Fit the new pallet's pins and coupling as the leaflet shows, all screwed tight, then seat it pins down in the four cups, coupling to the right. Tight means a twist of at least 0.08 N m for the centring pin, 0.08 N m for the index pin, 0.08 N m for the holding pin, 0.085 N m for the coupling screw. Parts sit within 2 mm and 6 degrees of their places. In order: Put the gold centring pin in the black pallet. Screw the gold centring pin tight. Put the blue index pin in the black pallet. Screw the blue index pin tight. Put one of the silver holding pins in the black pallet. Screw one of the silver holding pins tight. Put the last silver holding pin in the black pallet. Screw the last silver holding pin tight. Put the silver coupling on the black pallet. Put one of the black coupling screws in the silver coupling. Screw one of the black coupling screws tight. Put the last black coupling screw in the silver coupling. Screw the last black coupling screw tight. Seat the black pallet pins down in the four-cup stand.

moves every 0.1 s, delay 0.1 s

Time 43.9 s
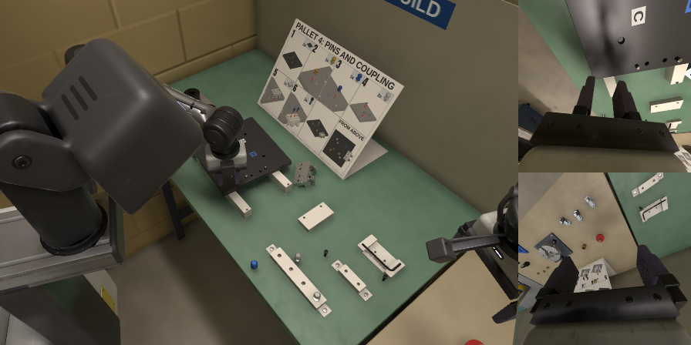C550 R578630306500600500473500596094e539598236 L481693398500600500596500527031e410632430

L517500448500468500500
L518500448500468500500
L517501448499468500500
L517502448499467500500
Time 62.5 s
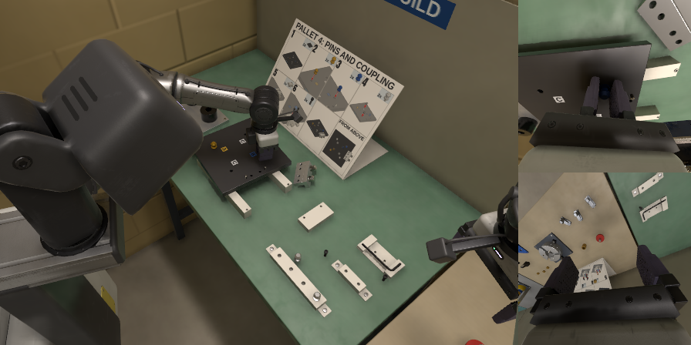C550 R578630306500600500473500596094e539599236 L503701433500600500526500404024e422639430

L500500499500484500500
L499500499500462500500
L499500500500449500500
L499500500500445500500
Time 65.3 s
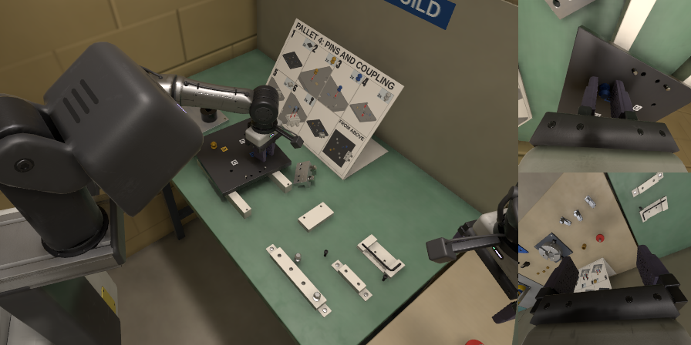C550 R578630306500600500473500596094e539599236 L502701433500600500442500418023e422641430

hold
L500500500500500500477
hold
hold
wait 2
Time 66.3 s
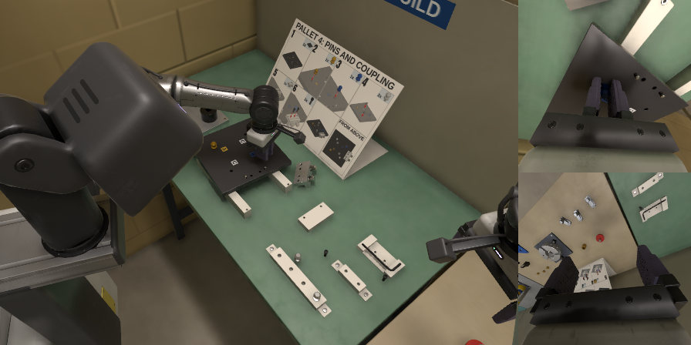C550 R578630306500600500473500596094e539599236 L502701433500600500446500416015e422641430

L500500500500551500500e500497500
L500500500500555500500
L500500500500556500500
L500500500500556500500
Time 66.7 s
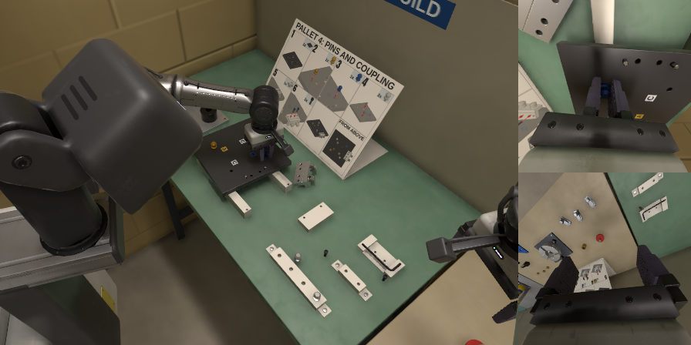C550 R578630306500600500473500596094e539598236 L502701433500600500405500468015e422641430

L500500500500555500500
L500500500500555500500
L500500500500556500500e501495501
L501500500500556500500
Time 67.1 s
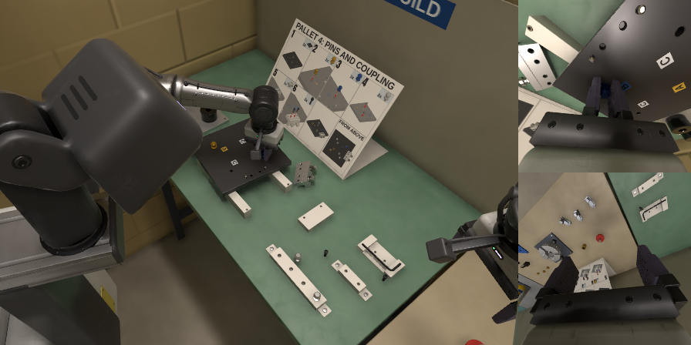C550 R578631306500600500473500596094e539598236 L502701433500600500413500548015e422641430

L501500500500556500500
L501500500500556500500
L501500500500556500500
L501500499500555500500
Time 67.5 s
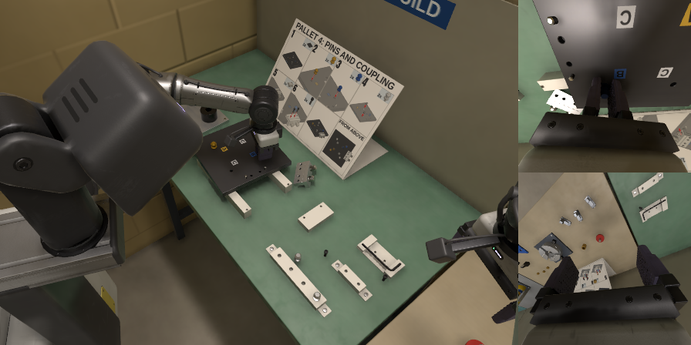C550 R578630306500600500473500596094e539599236 L502701433500600500478500597015e422640430

L501500499500555500500
L501500499499556500500
L501500499500556500500
L501500499500556500500
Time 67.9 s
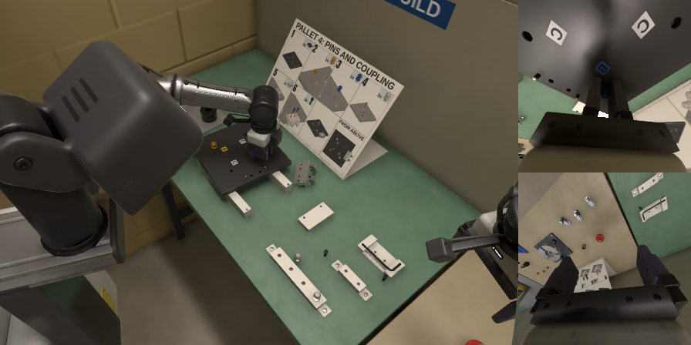C550 R578630306500600500473500596094e539599236 L502701433500600500565500576015e422640430

L501500499500556500500
L500500499500556500500e501497500
L500500499500555500500
L500500499500555500500
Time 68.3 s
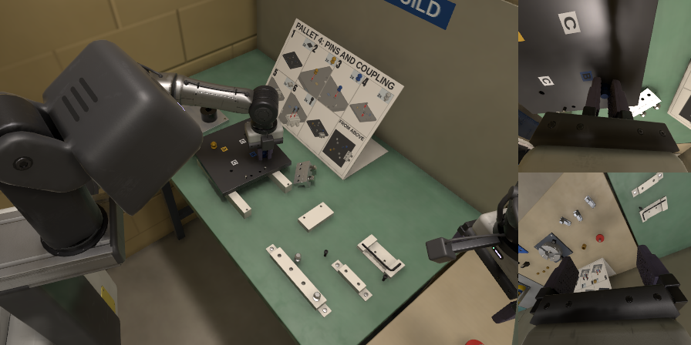C550 R578630306500600500473500596094e539598236 L502701433500600500600500502015e422639430

L500500499500556500500
L500500499500556500500
L500500499500556500500
L500500499500555500500
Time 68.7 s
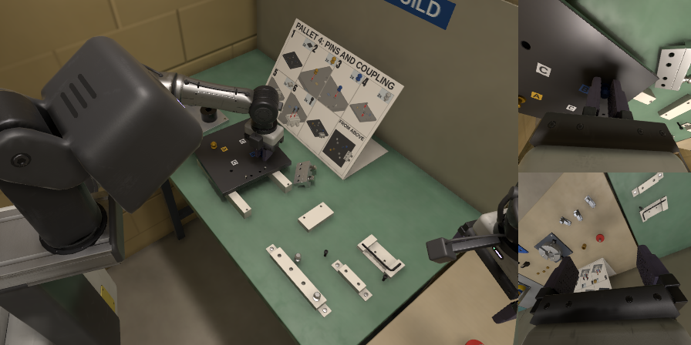C550 R579630306500600500473500596094e539598236 L502701433500600500576500435015e422639430

L500500499500541500500e501496501
L500500499500519500500
hold
hold
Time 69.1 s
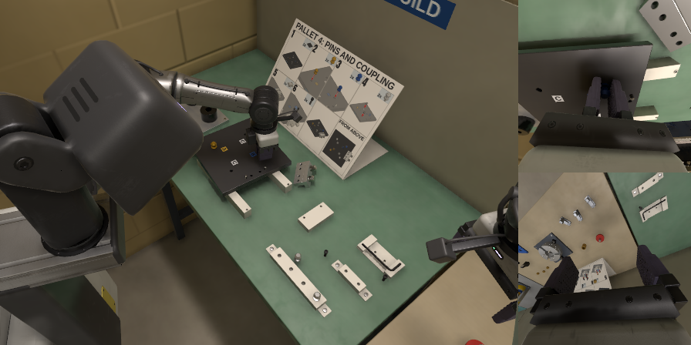C550 R578631306500600500473500596094e539599236 L502701433500600500528500404015e422638430

L500500499500500500510
L500500499500500500508
hold
hold
hold
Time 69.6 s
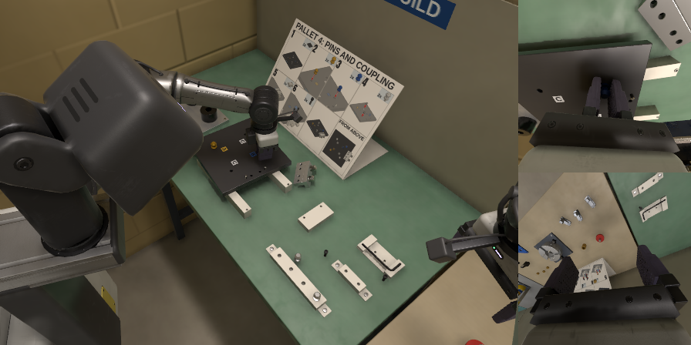C550 R578630306500600500473500596094e539599236 L502701433500600500527500404023e422638430

hold
hold
L500500501500485500500
L500500501500463500500
L500500500500449500500
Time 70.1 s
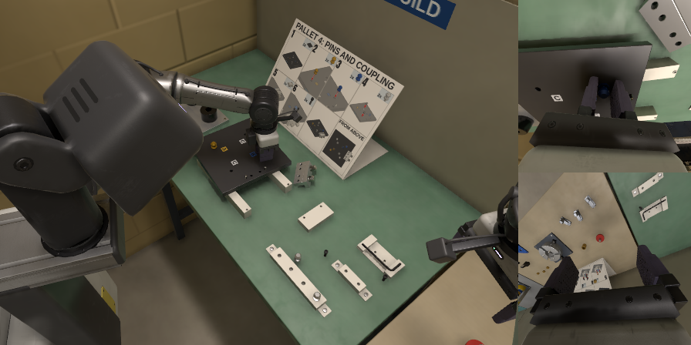C550 R578630306500600500473500596094e539599236 L502701433500600500542500409023e422639430

L500500500500445500500
L500500500500444500500
L500500500500444500500
L500500500500445500500
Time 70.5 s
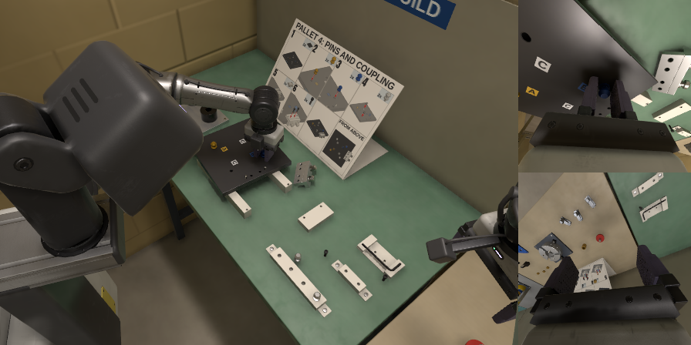C550 R578630306500600500473500596094e539599236 L502701433500600500592500460023e422639430

L500500500500445500500
L500500500500444500500e501498500
L500500500500444500500
L500499500500444500500
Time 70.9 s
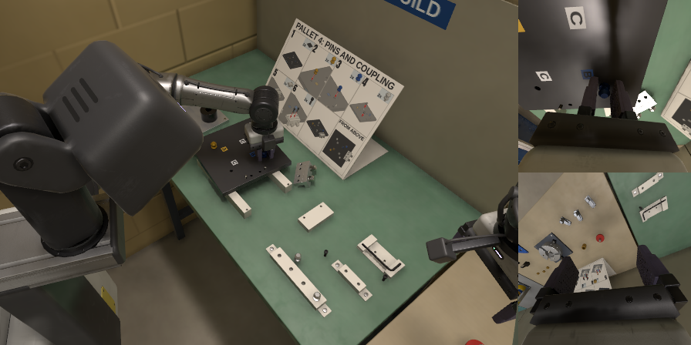C550 R578630306500600500473500596094e539598236 L502701433500600500587500550023e422639430

L499500499499444500500
L500500500499445500500
L500500500500445500500
L500500500500444500500
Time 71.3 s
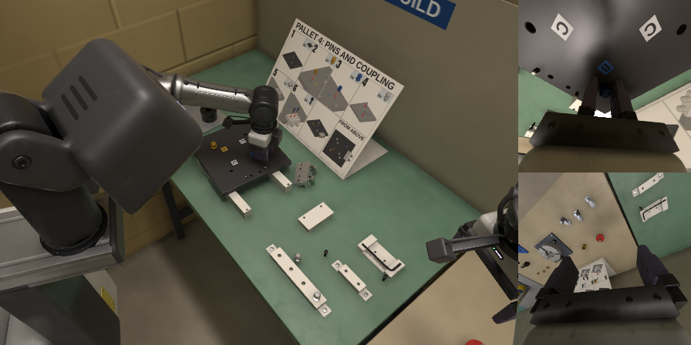C550 R578631306500600500473500596094e539598236 L502701433500600500531500595023e422640430

L500500500500444500500
L500500500500444501500e501499500
L500500500500444500500
L500499500500445500500
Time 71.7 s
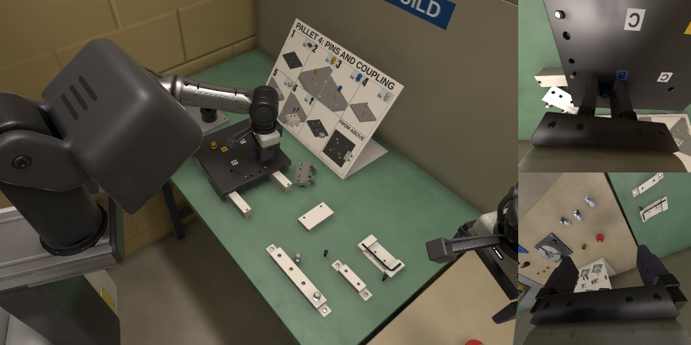C550 R578630306500600500473500596094e539598236 L502701433500600500441500581023e422640430

L499500500500445500500
L500500500500444500500
L501500500500444500500
L500500500500444500500e499499500
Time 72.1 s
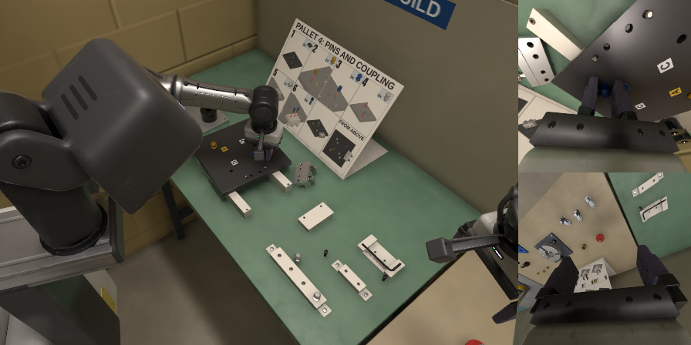C550 R578630306500600500473500596094e539598236 L502701433500600500402500521023e422641430

L500500500500445500500
L500499500500445500500
L500500500500445500500
L500500500500459500500
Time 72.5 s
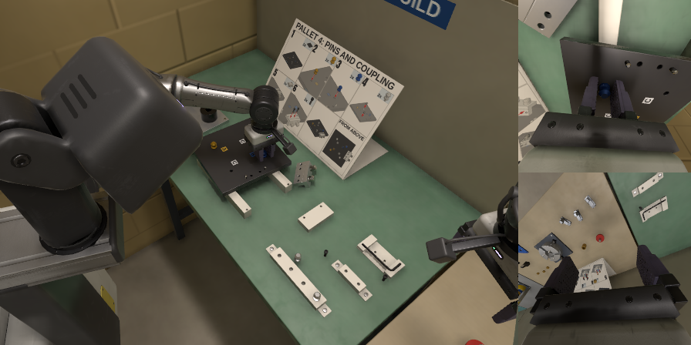C550 R578630306500600500473500596094e539598236 L502701433500600500419500442023e422641430

L500500500500481500500
L500500500
L500500500500500500477
hold
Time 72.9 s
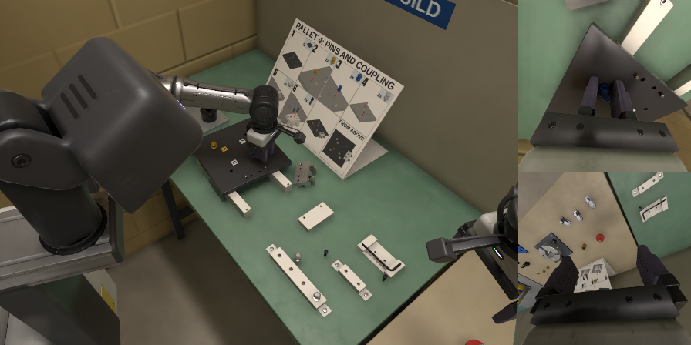C550 R578630306500600500473500596094e539598236 L502701433500600500446500416023e422641430

hold
hold
hold
hold
hold
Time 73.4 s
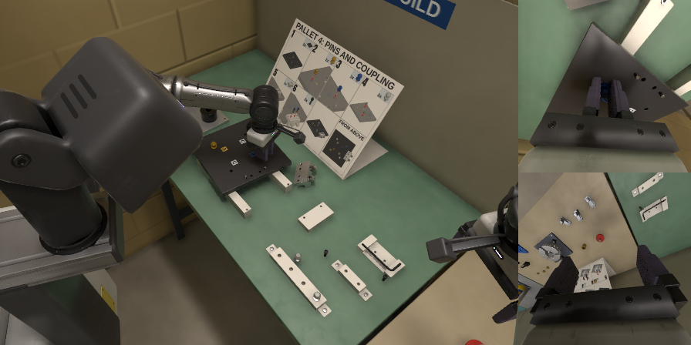C550 R578630306500600500473500596094e539598236 L502701433500600500446500416015e422641430

L500500500500515500500
L500500500500537500500e501496501
L500500500500551500500
L500500500500555500500
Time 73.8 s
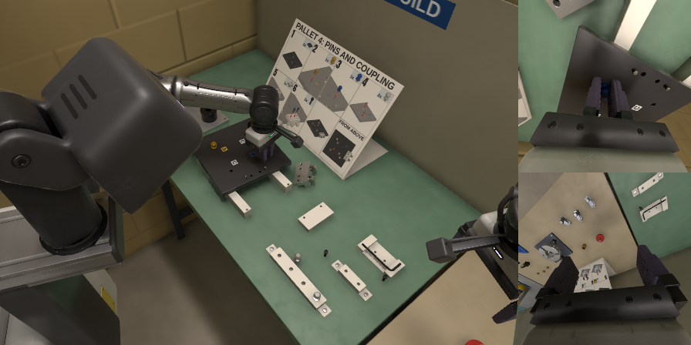C550 R578631306500600500473500596094e539599236 L502701433500600500420500441015e422640430

L500500500500556500500
L500500500500555500500
L500500500500555500500
L500500500500556500500
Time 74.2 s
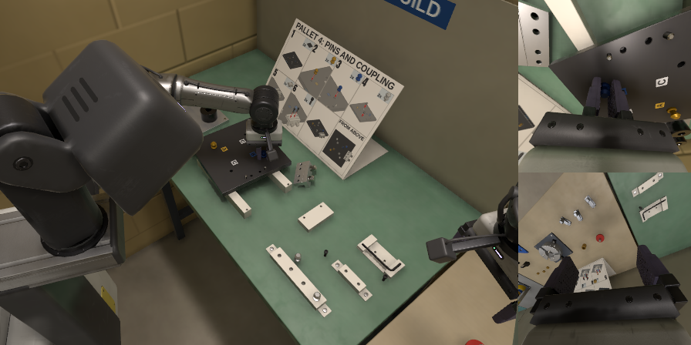C550 R578630306500600500473500596094e539599236 L502701433500600500402500520015e422641430

L500500500500556500500
L501500500500556500500e501497500
L501500500500555500500
L501500500499555500500
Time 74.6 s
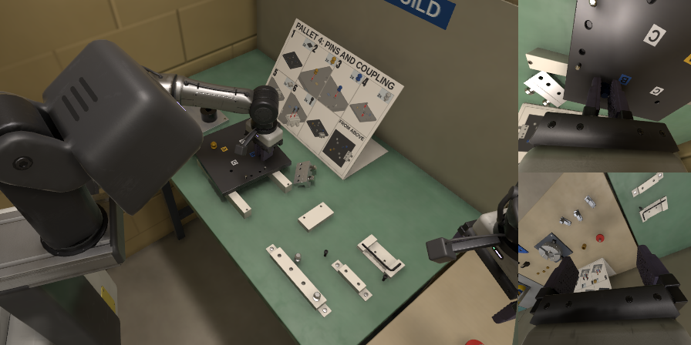C550 R578630306500600500473500596094e539598236 L502701433500600500440500580015e422640430

L501500500499556500500
L501500500500556500500
L501500500500556500500
L501500499500556500500
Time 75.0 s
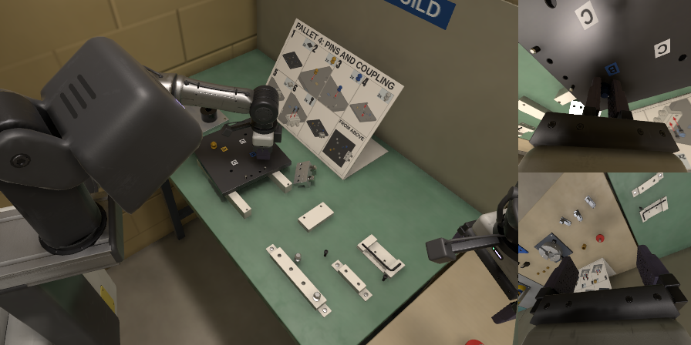C550 R578631306500600500473500596094e539598236 L502701433500600500529500596015e422640430

L501500499500555500500
L501500499499555500500e501495501
L500500499499556500500
L500500499500556500500
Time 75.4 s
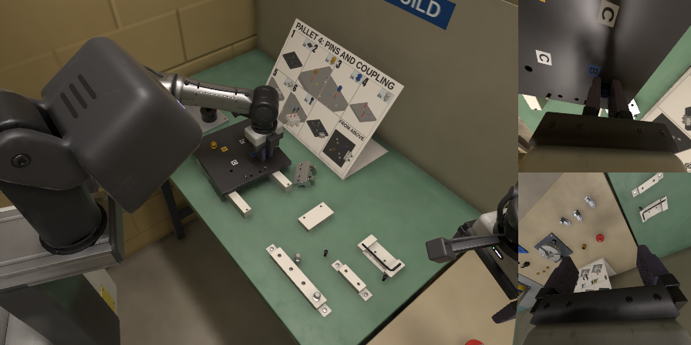C550 R578631306500600500473500596094e539598236 L502701433500600500585500552015e422639430

L500500499500556500500
L500500499499556500500
L500500499500556500500
L500500499500556500500
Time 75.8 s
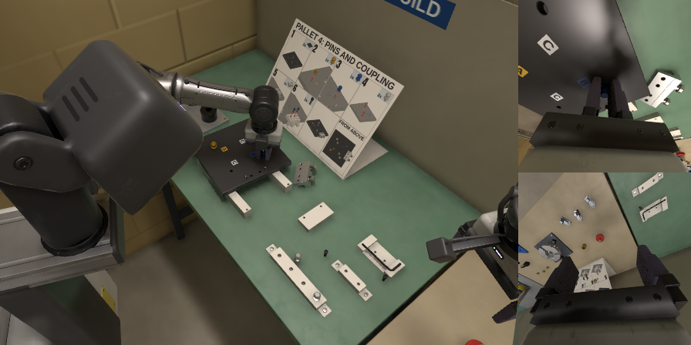C550 R578630306500600500473500596094e539599236 L502701433500600500592500462015e422639430

L500500499500556500500
L500500499500555500500
L500500499500541500500
L500500499500519500500
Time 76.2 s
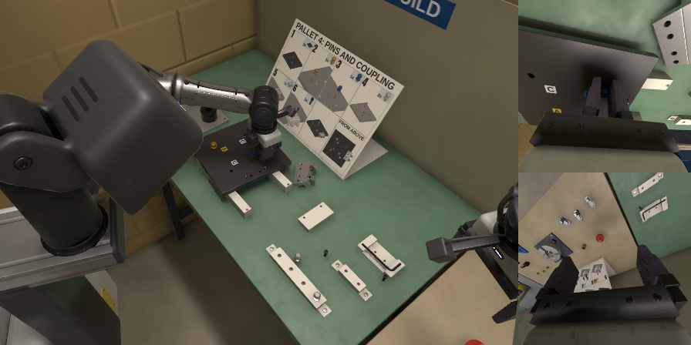C550 R578630306500600500473500596094e539599236 L502701433500600500543500410015e422639430

hold
hold
L500500499500500500510
L500500499500500500508
hold
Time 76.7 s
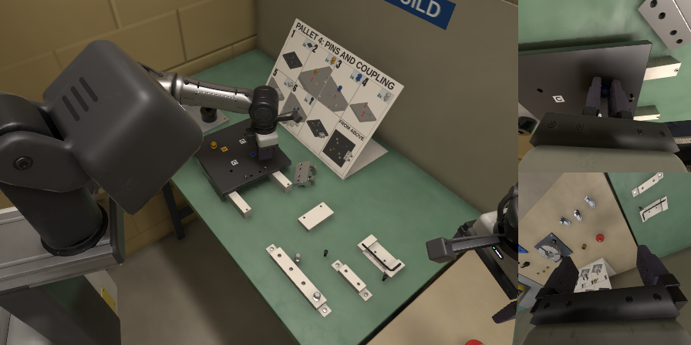C550 R578630306500600500473500596094e539599236 L502701433500600500527500404015e422639430

hold
hold
hold
L500500501500494500500
L500500501500474500500
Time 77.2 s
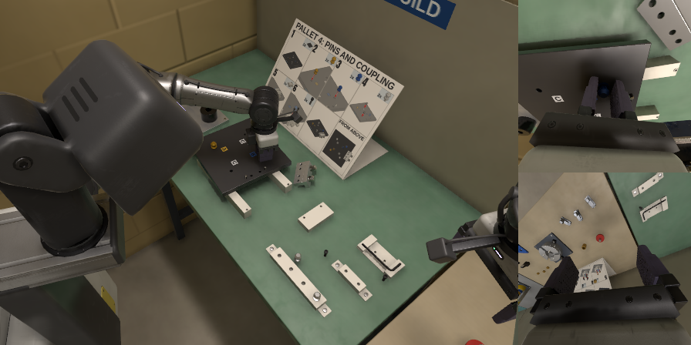C550 R578630306500600500473500596094e539599236 L502701432500600500527500404023e422639430

L500500500500454500500e501499500
L500500500500446500500
L500500500500445500500
L500500500500444500500
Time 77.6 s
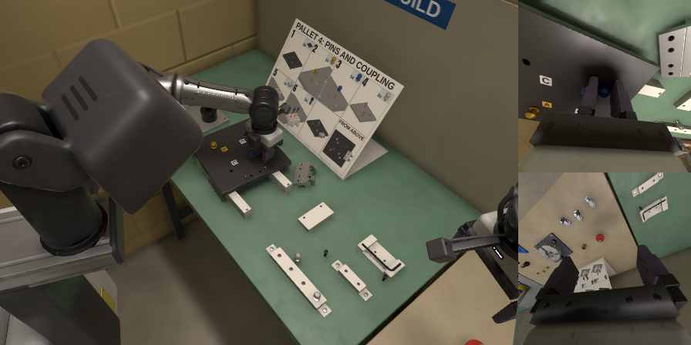C550 R578630306500600500473500596094e539598236 L502701433500600500581500442023e422639430

L500500500500444500500
L500500500500445500500e500499500
L500500500500444500500
L500499500500444500500
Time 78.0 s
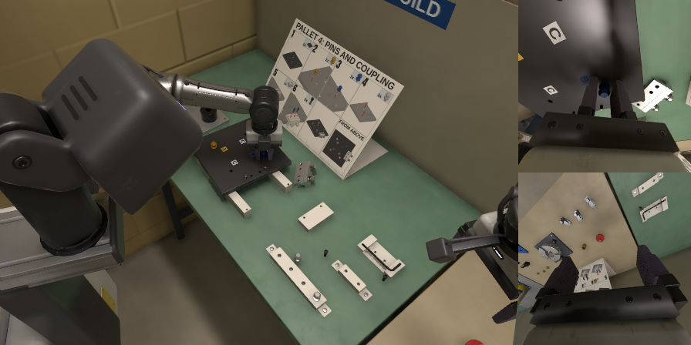C550 R578630306500600500473500596094e539598236 L502701433500600500598500521023e422639430

L500500500500444500500
L499500500500445500500
L500500500500445500500e500499500
L500500500500444500500
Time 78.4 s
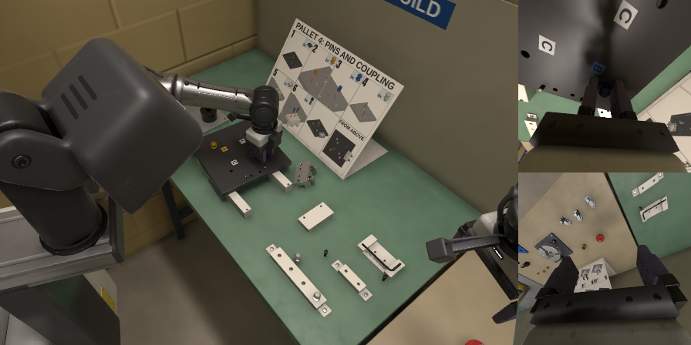C550 R578630306500600500473500596094e539598236 L502701433500600500550500587023e422640430

L500500500500444500500
L500500500500445500500
L500500500500444500500
L500500500500444500500
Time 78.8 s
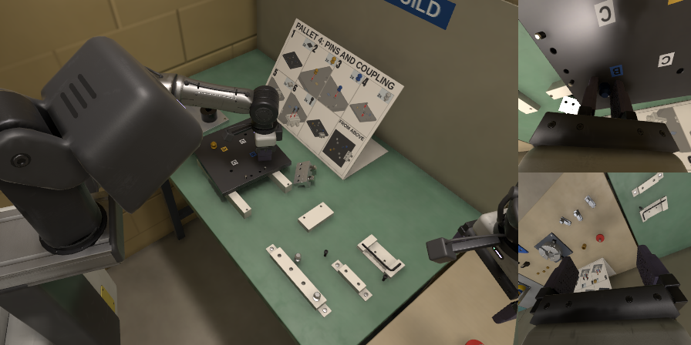C550 R578631306500600500473500596094e539598236 L502701433500600500469500595023e422640430

L500500500500445500500e500497501
L500500500500445500500
L500499500500444500500
L500500500500444500500
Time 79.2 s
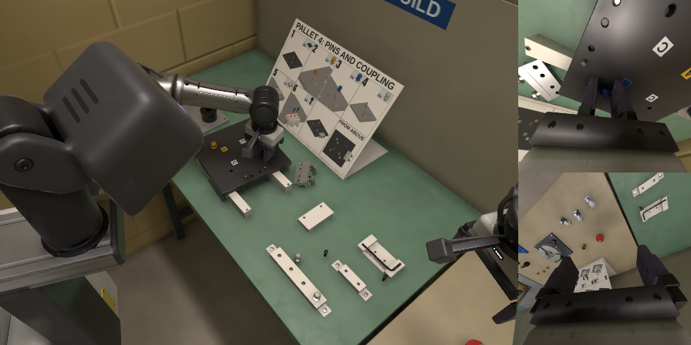C550 R578630306500600500473500596094e539599236 L502701433500600500409500541023e422640430

L500500500500444500500
L500500500500445500500
L500500500500445500500
L500500500500444500500
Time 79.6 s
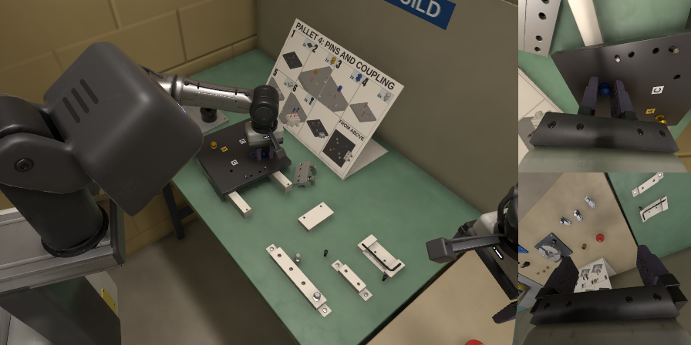C550 R578630306500600500473500596094e539599236 L502701433500600500405500470023e422641430

L500499500501449500500
L500500500501470500500
L500500500500490500500
L500500500
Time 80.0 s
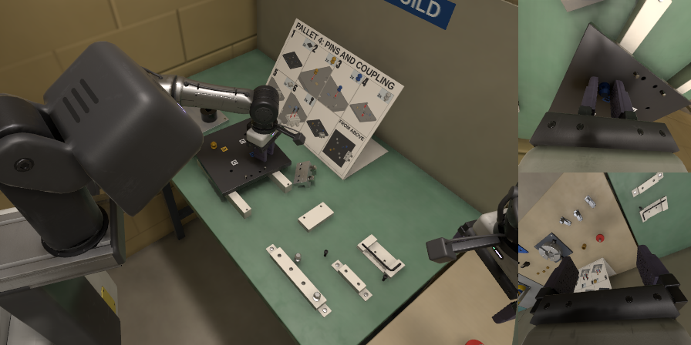C550 R578630306500600500473500596094e539599236 L502701433500600500445500416023e422641430

L500500500500500500477
hold
hold
hold
hold
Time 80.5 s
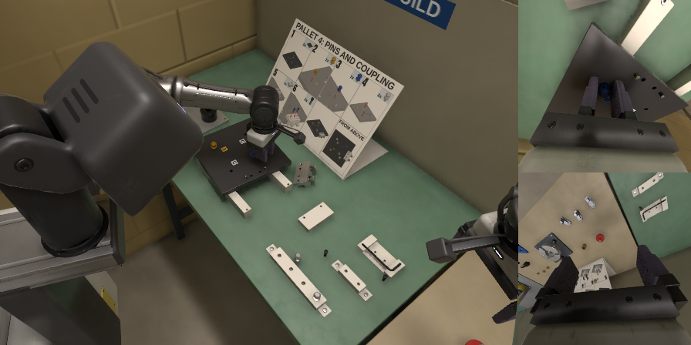C550 R578630306500600500473500596094e539599236 L502701433500600500446500416016e422642430

hold
L500500500500505500500
L500500500500526500500e500497500
L500500500500546500500
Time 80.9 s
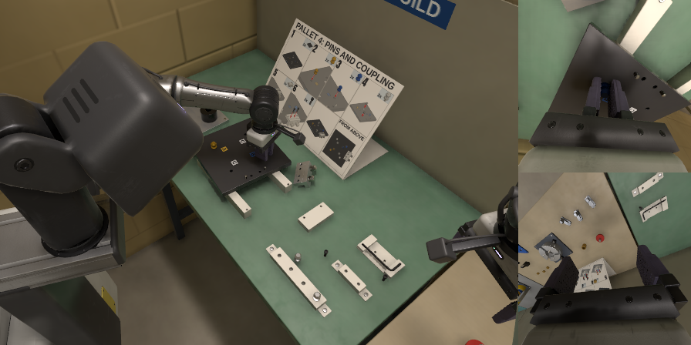C550 R578630306500600500473500596094e539599236 L502701433500600500439500421015e422642430

L500500500500554500500
L500500500500555500500
L500500500500556500500
L500500500500556500500
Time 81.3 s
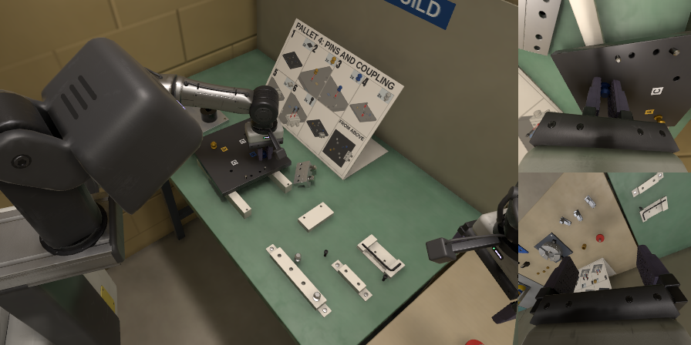C550 R578631306500600500473500596094e539598236 L502701433500600500400500499015e422641430

L500500500499556500500e501495501
L500500500499555500500
L501499500500555500500
L501499500500556500500
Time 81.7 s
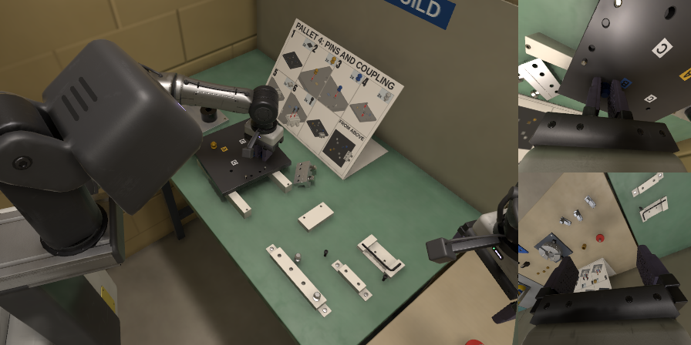C550 R578631306500600500473500596094e539599236 L502701433500600500425500566015e422640430

L501499500500556500500
L501499500500555500500
L501499500500555500500
L501499500500556500500
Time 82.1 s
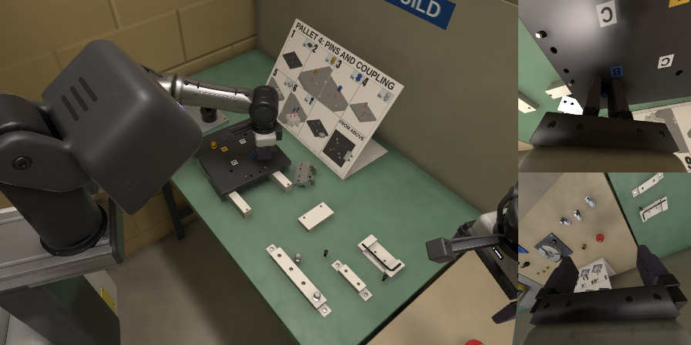C550 R578630306500600500473500596094e539599236 L502701433500600500508500600015e422640430

L501499500500556500500
L501499499500556500500
L501499499500556500500
L501499499499556500500e501495501
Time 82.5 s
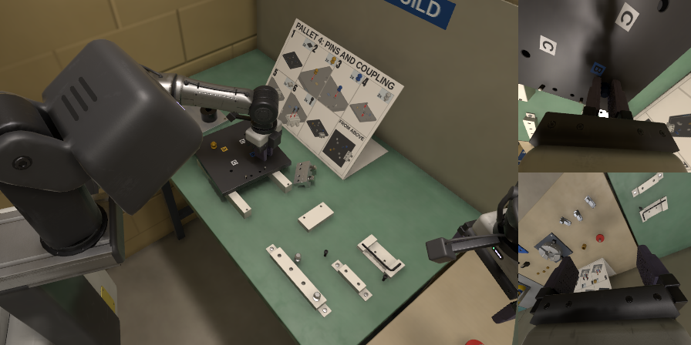C550 R578630306500600500473500596094e539599236 L502701433500600500573500569015e422640430

L500499499499556500500
L500499501500556500500
L500499501500557500500
L501499500500557500500
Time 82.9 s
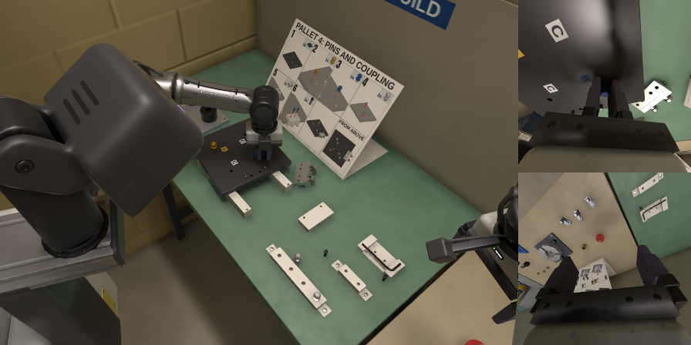C550 R578630306500600500473500596094e539599236 L502701433500600500600500493016e422639430

L501500500500557499500
L501500500500551499500
L501500500500531500500
L500500500500511500500
